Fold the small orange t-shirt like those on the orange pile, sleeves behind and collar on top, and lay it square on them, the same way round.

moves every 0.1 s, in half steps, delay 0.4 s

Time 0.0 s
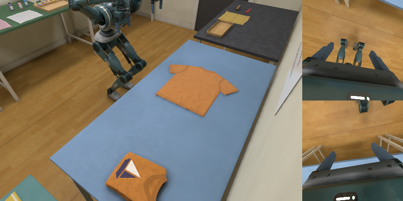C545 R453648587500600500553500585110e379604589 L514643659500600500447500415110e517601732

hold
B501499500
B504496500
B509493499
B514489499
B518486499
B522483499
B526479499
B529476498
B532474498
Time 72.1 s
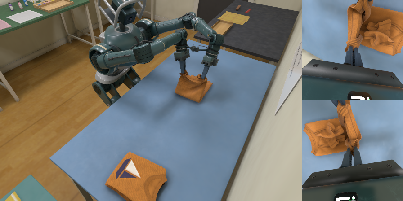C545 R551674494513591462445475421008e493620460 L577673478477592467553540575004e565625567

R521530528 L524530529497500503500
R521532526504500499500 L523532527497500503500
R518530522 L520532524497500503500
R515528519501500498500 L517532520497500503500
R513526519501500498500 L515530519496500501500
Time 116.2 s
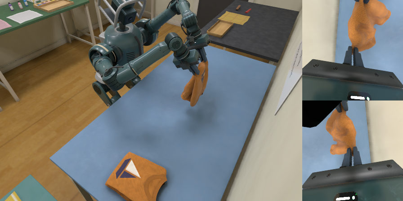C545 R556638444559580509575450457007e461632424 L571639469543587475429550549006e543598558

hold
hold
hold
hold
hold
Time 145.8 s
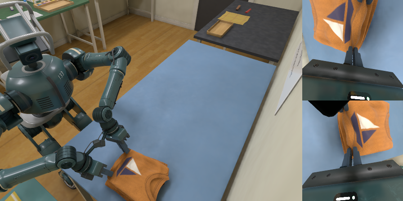C545 R459692345554584512578457455007e357657319 L474693370538590478424544548004e464622453

R497500503 L495498503502504500500
R495498503500500500514e493492498 L495498503502504500512
R493498504 L493498504e497492503
R491496506500500500506 L491496504502502501506e496492501
R491494504500500502500 L493494504502502501500e497492503
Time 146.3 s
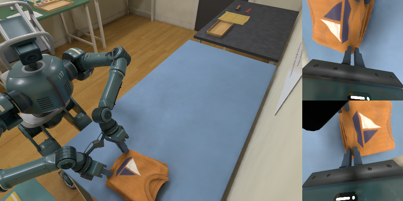C545 R458693345552584513579458454008e357657319 L473694370537590479425543551010e464622453

R492492502501500504503 L493494504502502501503
R495490503 L495492503502502501500
R497488503502500501503 L497488503500502502503
R499484502 L497482503500502502500
R498478500502500501503 L496478501502502501503
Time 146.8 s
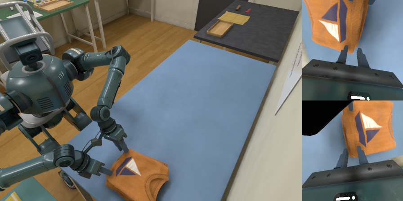C545 R456692346552585513579459454031e356655318 L471693371536591480427541554031e464621453

R499474502502498501500 L498474500
R498472500502498501503 L498472500502500501503
R498472500502500501500 L500472500
R500472500502500501503 L498472500501500504500
R502472500502500501500 L500472500
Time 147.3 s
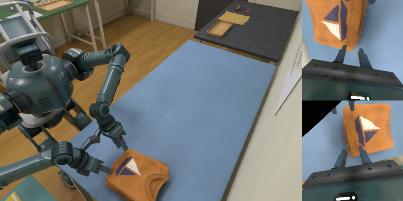C545 R455687347550585515580461454037e356654318 L469688372534592480427539556037e463619454

R504472499502500501500 L504474499500500502505
R506474499503500503500 L505474497502500501500
R507474496503500503505 L505472497503500503503
R509472494 L509470496
R511470493502498501503 L511472493501500504503
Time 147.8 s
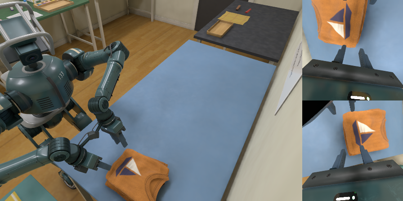C545 R455680347549586517580463453043e357651318 L469680372532593481426537556044e463616455

R513470493503498503500 L513472493503500503500
R515470492503500503503 L515470492503500503503
R516468492 L516468492
R518468489501500504503 L518468489501500504503
R520468489503500503500 L518468489503500503500
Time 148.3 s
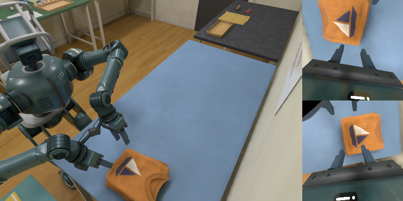C545 R457672346547586520582467453051e361648320 L472673371529594483425534557051e462615455

R521468486503500503503 L519466487503500503500
R521466486503500503500 L521466486501500504500
R522468488503500503500 L522468488501500504500
R513480493 L515482494
L503494497500500500503
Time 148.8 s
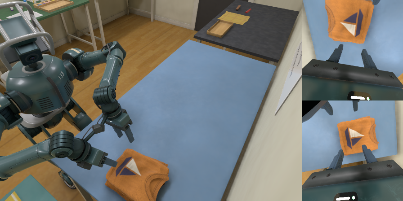C545 R462663343544587522583470452060e368643323 L476664368526595485424530558057e459615452

hold
R500500500
hold
hold
L519508503500500498495
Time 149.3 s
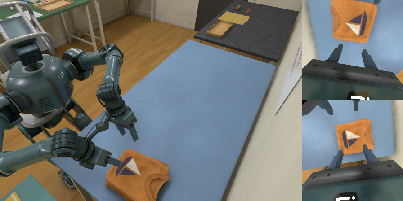C545 R466658341542588523583473452060e374639326 L480658366524596486423528558060e457615448

L537518507500498498490
L543524508497496497500
L541522506495496495496
L539522507
L539524507497498497496
L536526505497498495500
L534524504497496495496
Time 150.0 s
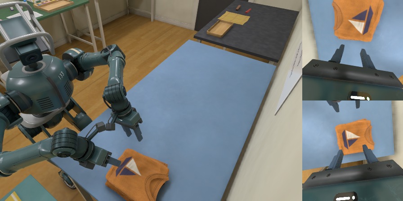C545 R466658341542588523583473452060e373639326 L486662367526595485423530557050e459617449

L533526502497496497500
L533526502498498499497
L531526500498498499500
L529528499497496497496
L526530498
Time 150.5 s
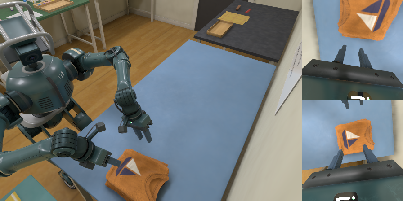C545 R466658341542588523583473452060e373639326 L496668369530594483423535554038e463621451

L527530499498498499497
L528532497498496499500
L528534497498496499497
L525536494498498499500
L524536496498498499500
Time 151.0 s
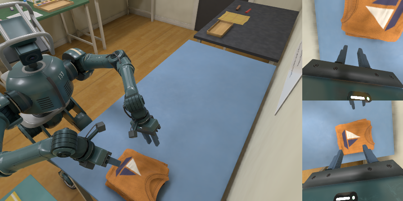C545 R466658341542588523583473452060e373639326 L504675369533593482422537551031e465626451

L522536497498496499500
L520536497498496499497
L516534496
L512532497
L507530496
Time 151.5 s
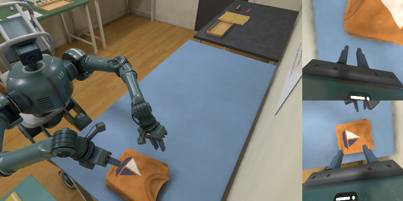C545 R466658341542588523583473452060e373639326 L512685368534592481422539548025e466632448

L505528495
L503526495
L501526496
L501524496
L499522496
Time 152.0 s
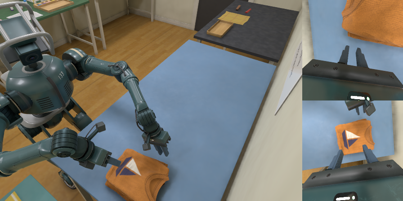C545 R466658341542588523583473452060e373639326 L516694367535592480421540546022e466638446

L499514496
L500504498
hold
hold
L500500500
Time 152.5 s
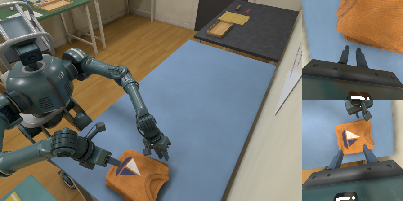C545 R466658341542588523583473452060e373639326 L516701366535592480421540546022e465642444

L499500496
L496500493498500499500
L494500491
L496500493
L496500493
L496500493
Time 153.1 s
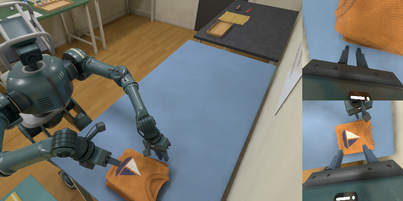C545 R466658341542588523583473452060e373639326 L516702365535592480421540546022e465643444

L496500493
L494500491
L494500491
L496500493
L496500493
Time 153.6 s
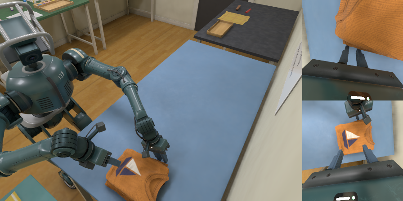C545 R466658341542588523583473452060e373639326 L515702363536591479421541546022e464643442

L496500493
L496500491
L496500493
hold
L500500500
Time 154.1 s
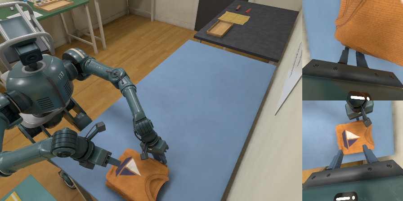C545 R466658341542588523583473452060e373639326 L513702361536591479421541546022e463644440

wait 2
L503500505500498502500
L507498513
L508498516
L506496517
L503494514
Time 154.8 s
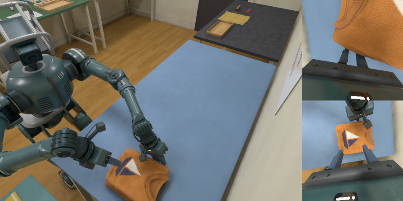C545 R466658341542588523583473452060e373639326 L513702360536591479421541546022e462644439

L502492510500500500503
L500486508
L498480509500500500507
L494470508
L492462508500500500510
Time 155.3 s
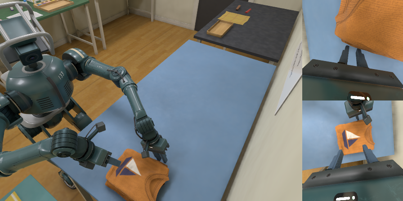C545 R466658341542588523583473452060e373639326 L514701363535591480421541545022e464642443

L490456509
L488454509500500500510
L486454510
L486456510500500502508e497466513
L485456508
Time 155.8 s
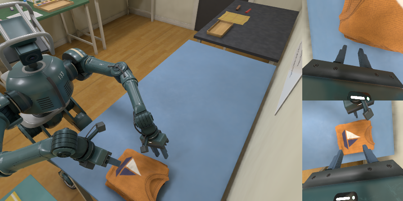C545 R466658341542588523583473452060e373639326 L513694366535591480421541545040e466638446

L485458506502500500508
L483460504
L481460505500500502508
L480460503
L480458501500500502508
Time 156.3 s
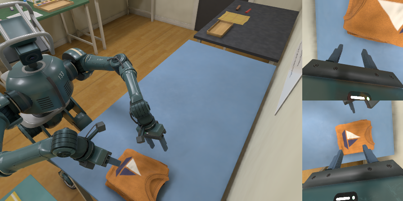C545 R466658341542588523583473452060e373639326 L510682368535592480420540545058e466629450

L475458500
L475458498503500503509
L473458499
L472458497501500504510
L470458497501500504500
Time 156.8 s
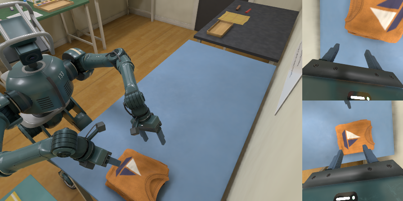C545 R466658341542588523583473452060e373639326 L504671369534592480420539545082e464623452

L470456495503500503510
L467458494
L469460493501500504500
L483476498
L494492500
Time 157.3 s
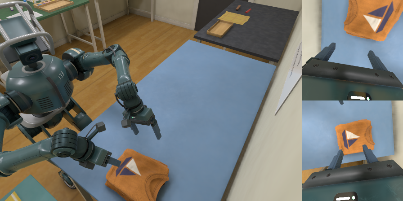C545 R466658341542588523583473452060e373639326 L498660368531593482419536546101e460617450

hold
hold
R484490502498502500515 L491496513501502498500
R468480506494502500529 L481492523501504498500
R463474507 L474488529501504498500
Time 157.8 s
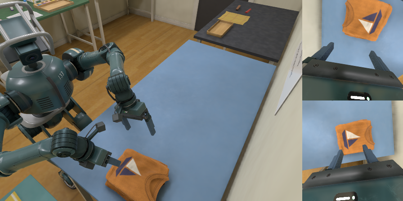C545 R466658341542588523583473452060e373639326 L491651367529594483418534546110e457614448

R465476507496500499530 L474490527
R467480506496500499500 L476494527
R467480506496502499520 L474492529500502500500
R466482504496502501500 L474490529502504500500
R468482504496500501504 L476492527
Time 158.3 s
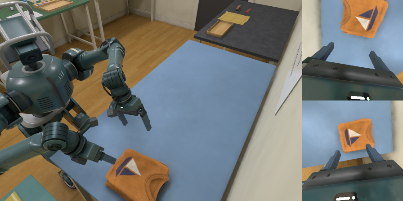C545 R459654342543588520583471452084e369638324 L487649372530594483420535549110e458611454

R470484503496500501500 L476492527
R470484505496500501500 L476492529500502500500
R470484503496502499500 L474490529
R472486503e476488496 L474492527502502501500
R474488502498502500500 L476492527502502501500
